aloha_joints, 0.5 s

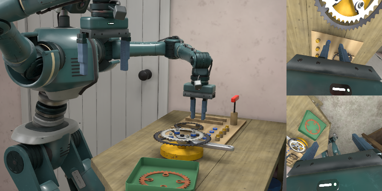R joints 146 57 -127 83 -64 106 -137, 435 -400 1205, -1 1 -100, -39 -92 0, 110. L joints 92 42 -95 95 92 -86 -37, 489 192 959, -1 0 -100, -100 0 1, 29. Torso joints 405. Base. Camera 945 -1261 1339, -42 89 -20, 90 43 1
[1.602, 0.728, -1.656, 1.657, 1.597, -1.505, -0.643, 0.26, 2.548, 1.000, -2.220, 1.449, -1.113, 1.847, -2.398, 1.00, 0.405, 0.000, 0.000, 0.000]

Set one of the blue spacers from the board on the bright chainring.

[1.497, 0.750, -1.691, 1.553, 1.518, -1.399, -0.759, 0.26, 2.550, 1.000, -2.220, 1.449, -1.113, 1.848, -2.398, 1.00, 0.405, 0.000, 0.000, 0.000]
